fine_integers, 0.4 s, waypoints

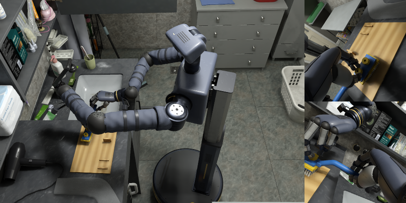R 535 145 1096, 57 32 -76, 75 18 64, 11, tips 15 33 125, 22 59 125, 4 59 125, -13 57 122, -28 56 110. L 522 267 1090, 0 -1 -100, 95 -31 0, 13, tips 16 -33 124, 24 -61 126, 6 -61 124, -10 -42 60, -21 -40 54. Base. Camera -105 979 2323, 22 -60 -77, -95 -30 -3
53453,14499,109623,16031,21751,9204,1060,1541,3335,12456,2170,5859,12493,441,5931,12499,-1257,5747,12167,-2799,5641,10958,52161,26701,109044,25340,18435,-98,1294,1635,-3332,12370,2358,-6117,12568,616,-6134,12404,-959,-4174,5985,-2132,-4021,5436,0,0,0

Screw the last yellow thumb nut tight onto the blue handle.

53489,14570,109552,16024,21765,9213,0,1741,5245,11773,2001,4515,12026,363,5749,12424,-1220,5451,12058,-2792,5637,10959,52167,26713,108916,25405,18449,22,1660,1598,-3085,12348,2404,-6343,12583,617,-6432,12424,-965,-4179,5993,-2098,-4026,5439,0,-7,2
